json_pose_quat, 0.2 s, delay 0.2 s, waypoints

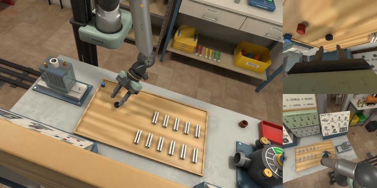R 272 -467 66, -34 -59 -73, 87 -49 0, 44. Base. Camera 421 -898 757, -6 59 -81, 95 28 13
{"arm": {"position": [0.272, -0.467, 0.066], "rotation": [0.184, 0.805, 0.468, -0.315], "gripper": 0.044}, "base": [0.000, 0.000, 0.000]}

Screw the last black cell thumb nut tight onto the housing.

{"arm": {"position": [0.273, -0.467, 0.035]}}
